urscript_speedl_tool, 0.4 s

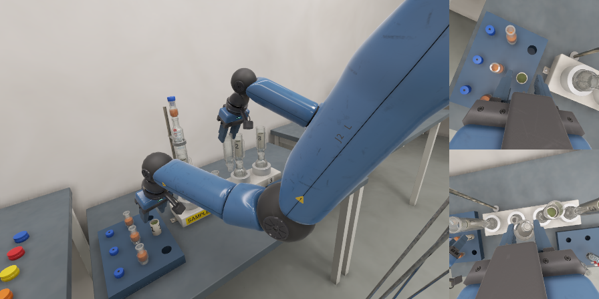R -15 260 745, -29 87 40, 81 0 58, 39. L -266 423 549, -36 87 34, 69 0 73, 48. Camera 533, -4 39 92, 100 9 0

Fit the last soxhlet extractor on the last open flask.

speedl(in_tool([0.066, -0.092, 0.011, -0.31, -0.01, 0.51]), a=5) # right
rq_move(176) # right
speedl(in_tool([-0.006, -0.007, 0.015, 0.00, 0.00, 0.00]), a=5) # left
rq_move(125) # left
